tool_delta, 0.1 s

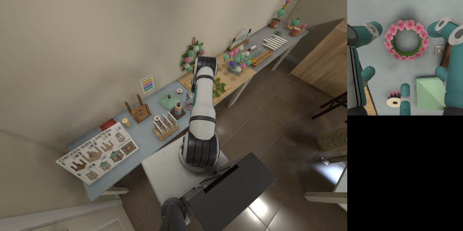R 175 978 717, 0 100 0, -97 0 24, 105, tips 0 -61 147, 57 -18 147, 35 49 147, -35 49 147, -57 -18 147. Base. Camera 1067, 0 87 50, 100 0 0

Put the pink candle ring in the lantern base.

R500501519500500500499t500500500i499500500m499499500r501499500l501500500 B500500500
